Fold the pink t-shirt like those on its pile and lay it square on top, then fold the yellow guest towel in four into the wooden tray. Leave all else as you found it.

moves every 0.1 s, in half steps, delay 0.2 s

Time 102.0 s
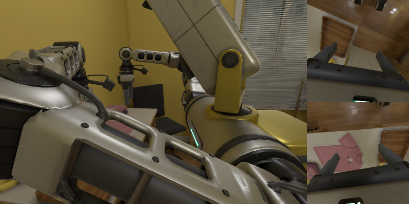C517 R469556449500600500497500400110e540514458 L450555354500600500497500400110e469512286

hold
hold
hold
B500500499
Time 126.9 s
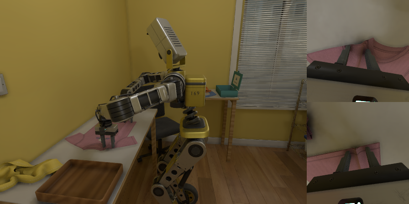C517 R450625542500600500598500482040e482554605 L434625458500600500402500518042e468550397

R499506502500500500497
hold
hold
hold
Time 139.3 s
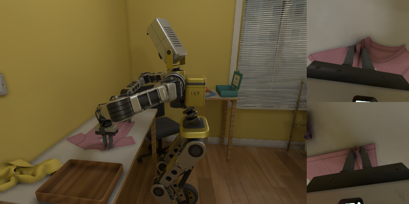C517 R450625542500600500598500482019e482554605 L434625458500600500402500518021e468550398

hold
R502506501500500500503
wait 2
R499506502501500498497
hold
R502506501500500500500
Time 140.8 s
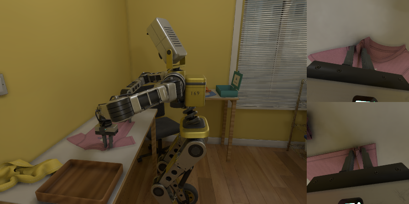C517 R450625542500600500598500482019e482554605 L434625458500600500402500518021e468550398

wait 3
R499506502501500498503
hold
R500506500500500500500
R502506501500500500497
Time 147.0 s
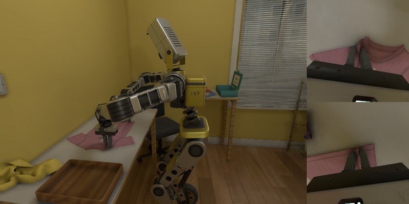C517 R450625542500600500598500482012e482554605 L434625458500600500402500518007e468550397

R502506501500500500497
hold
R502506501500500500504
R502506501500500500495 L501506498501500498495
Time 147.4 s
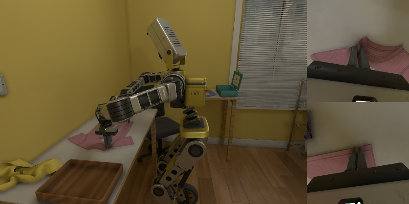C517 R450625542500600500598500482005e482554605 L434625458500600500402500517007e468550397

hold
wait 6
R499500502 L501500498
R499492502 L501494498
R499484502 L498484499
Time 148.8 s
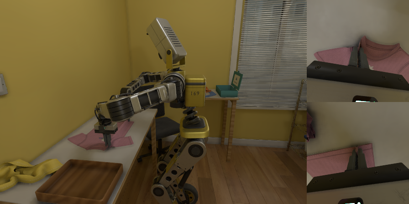C517 R449621542500600500598500482004e482552605 L434621458500600500402500517004e468549397

R498460501501500504500 L498460501500500506500
R498452501502500507500e501468504 L498452501502500507500e509478492
R496444501502500507500 L496446501502500507500e508476494
R496440501502500507500 L496440501500500506500e509476492
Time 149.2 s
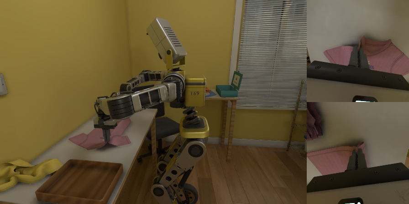C517 R449611543496600501598504482004e483547606 L433611458496600501402496518004e470545395

R496438501502500507500 L496436501500500506500
R496434501502500507500 L496436499500500506500
R496432501502500507500 L496434499500500506500
R498436501502500507500 L496436501502500507500
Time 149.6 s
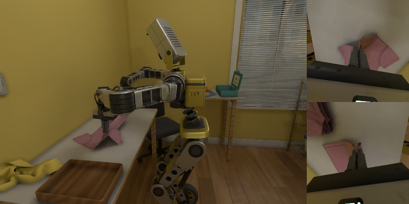C517 R448597543491600502598509483004e483540607 L432597458491600502402491518004e471541394

R498438501502500509500 L498436501502500507500
R500436500502500509500 L500438500502500509500
R502436499502500509500e508460500 L502438501502500509500
R504436499502500509500 L502436499502500509500
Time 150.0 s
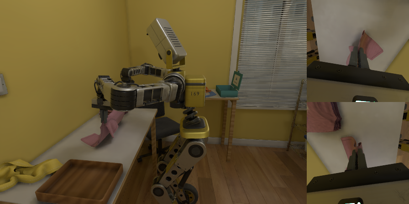C517 R447585543486599503597514483004e485534607 L432585459486599503402486517004e473537393

R504436499502500509500 L504434499502500509500
R506436500502500509500 L507434498502500509500
R507436498502500509500 L509436498502500509500
R507438498502500509500 L509440498502500509500
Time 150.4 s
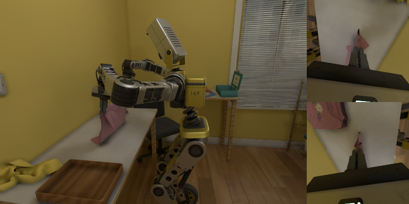C517 R449569543479598504596522483004e486526607 L433569458479598504404478517004e474533393

R509442498502500509500 L507442498502500509500e508476500
R509450498504500509500 L507448498502500509500
R509456498504500509500 L509456498502500509500
R507462498 L507464498500500506500
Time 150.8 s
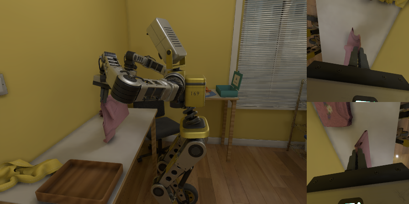C517 R450557542473596505595528483004e488520606 L435557458473596505405473517004e476528392

R506468500501502504500 L506468500500500506500
R506472500501500504500 L506472500
R507474498501500504500e509482498 L507474498501500504500
R507480498e509482498 L507478498
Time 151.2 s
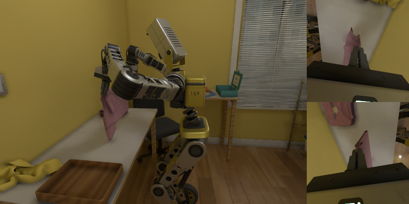C517 R452549542468595506593532483004e490516605 L437549458468595506407468517004e477526393

R506484500501500502500 L507484498499500502500
R504492501 L504492499499500502500
R502496501499500502500 L502498501
hold
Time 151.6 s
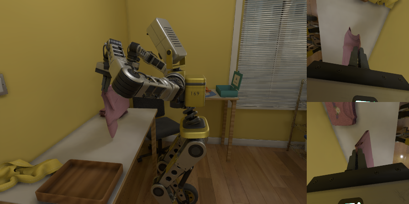C517 R453545542467594506593534483004e491513605 L438545457467594506407466517004e477525393

R500500500
hold
hold
hold
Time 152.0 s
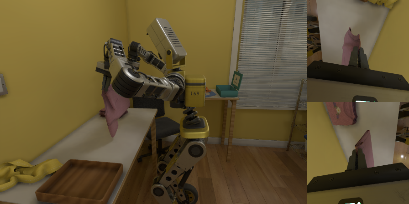C517 R453545542466594506592534483004e491513605 L438545457467594506407466517004e477525393

hold
hold
R511502499 L511500499
R522502496 L520502495
R522502496 L523502494
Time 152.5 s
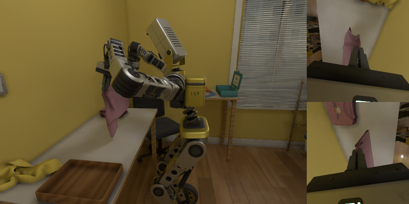C517 R454545542466594506592534483004e491513605 L438545457467594506407466517004e477525393

R516504496 L516504496
R509506498 L509506498
R504508499 L504508499
R500510500501500498500 L500510500
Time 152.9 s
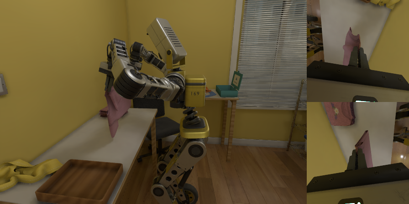C517 R458546541466594506592534483004e492513606 L442546457466594506407466517004e479526391

R493512502 L494514500501500498500
R484516504501500498500 L485516502
R480518505499500498500 L478516504499500498500
R478520504499500498500 L476518506499500498500
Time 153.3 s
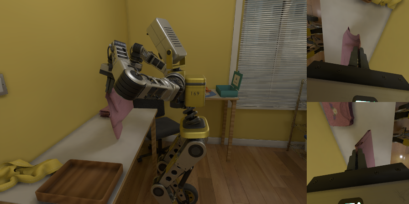C517 R456549541468594506593533483004e491515606 L441549457468594506407467517004e479527391

R476520506499500498500 L476520506499500498500
R474522505 L476522504499500498500
R472524504501500498500 L474524505499500496500
R471524506499500496500 L469526506
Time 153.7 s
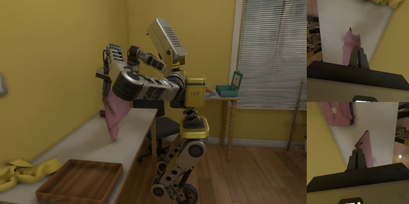C517 R451553542470595505594531483004e489518606 L436553458470595505406470517004e476528393

R469526508499500496500 L467528507499500498500e489500509
R467528507499500496500 L467528507499500496500
R465530507499500496500 L465528507
R463530506 L463530506499500496500
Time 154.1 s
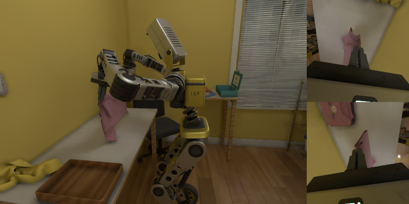C517 R444559544474596505595527483004e487522605 L429559459474596505405473517004e473529395

R463530506499500498500 L463530506
R464530509499500496500 L465530507499500498500
R464528509499500496500e490510493 L465528507499500496500
R465528507499500496500 L467528507
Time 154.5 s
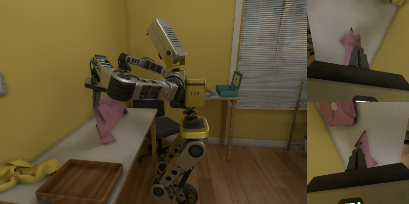C517 R436566545477597504596523483004e484526604 L421566460477597504404476517004e469531398

R467526505 L469526508499500498500
R471526506501500498500 L469524506501500498500
R471524506 L470524504501500498500
R472522504 L472524504
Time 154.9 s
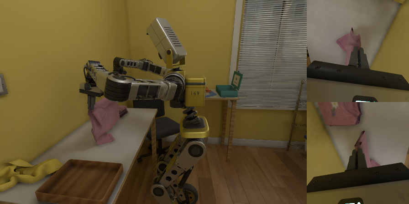C517 R429572546480598504596521483004e482529602 L414572462480598504404479517004e465532402

R474522505500500500500 L473524507
R473522507 L474522505500500500500
R473522507498500499500 L474522505
R474522505 L474522505499500498500
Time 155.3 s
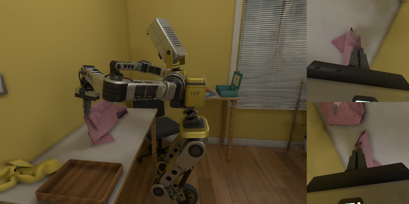C517 R424576547480598504596520483004e480532600 L408577463480598504404480517004e462534405

R474522505501500498500 L476520506
R476522506 L476520506
R476520504 L476520506
R476518504500500500500 L476520504500500500500
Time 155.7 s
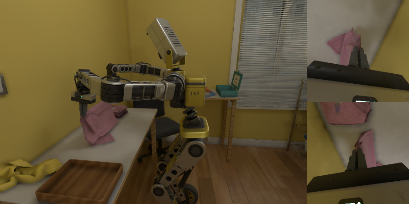C517 R417582548482598504597519483004e477535598 L402582464482598503403482518004e459536409

R477518506 L476520504
R478520504 L478520504501500498500
R480518505499500498500 L480516505
R487510502 L487510502
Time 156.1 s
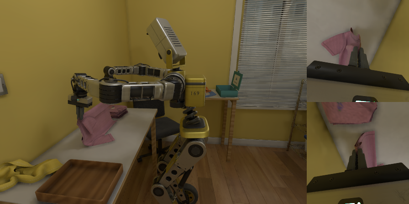C517 R412586549482598503597518483004e476537595 L397586465483598503403482518004e457538412

R496502501500500500500
hold
hold
hold
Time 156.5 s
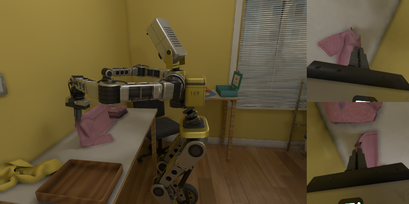C517 R410587550483598503597517483004e475538594 L395588465483598503403483518004e456538413

hold
hold
hold
hold
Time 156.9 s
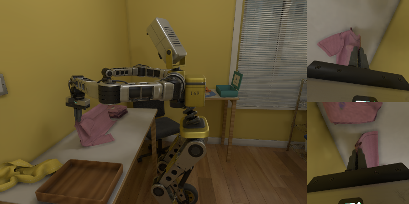C517 R410587550483598503597517483004e475538594 L395588465483598503403483518004e456538413

hold
hold
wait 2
R507504498499500502500 L509504498499500502500e504496493
R516508496501500504500e508496515 L515506498501500504500e511494484
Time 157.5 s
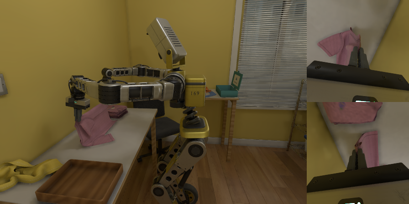C517 R410587550483598503597517483004e475538594 L395588465483598503403483517004e456538413

R520510497502500507500 L518508497502500507500
R520510497500500506500 L518512495500500506500
R518512497501500504500 L518514495500500506500
R520514497501502504500 L520514497501500504500
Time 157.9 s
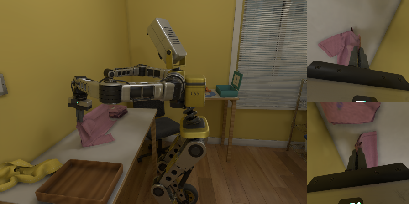C517 R414589549479598504596521483004e477538598 L398589465479598504404479517004e459538409

R522518496502500507500 L522518496502500507500
R524520496502500509500 L524520494502500509500
R524524494502500509500 L524524494502500509500
R526528495502500509500 L526526495502500509500
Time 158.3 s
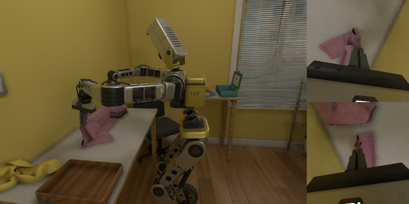C517 R419593548474596505595527483004e479539601 L403593464473596505405473517004e462540404

R526530495502500509500 L526530495502500509500
R527530493502500509500 L528532496502500509500
R528532496502500509500 L526532495504500509500
R526532495502500509500 L527532493504500509500
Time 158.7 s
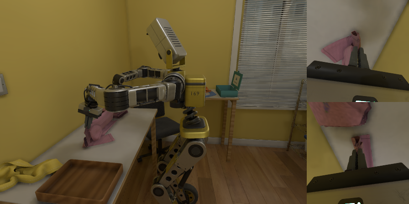C517 R424599547468595506593532483004e481542604 L409599463468595505407467517004e466543399

R526530495502500509500 L527530493502500509500
R524528494502500509500e504508507 L524528494502500509500
R524526496502500509500 L522524496502500509500
R522524496502500509500 L523524494502500509500
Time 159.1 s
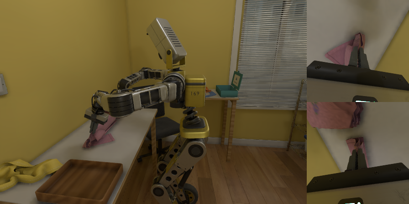C517 R430606546461592507590540484004e483545606 L415606462461592507410460516004e471546395

R522524496502500509500 L523524494502500509500
R522524496502500509500 L522524496502500509500
R522522496502500509500 L522522496502500509500
R522522496502500509500 L522522496502500509500
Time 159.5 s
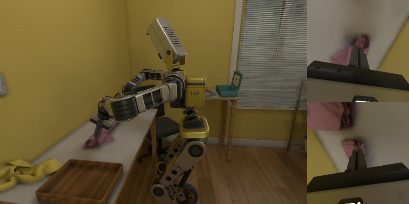C517 R435612545455589508588546484004e484548607 L420612461455589508413454516004e474548392

R520520495502500509500 L520522495500500508500
R520520497502500507500 L518520497502500509500
R518518497504500507500 L518518497502500507500
R516516496504500509500 L516516496502500507500
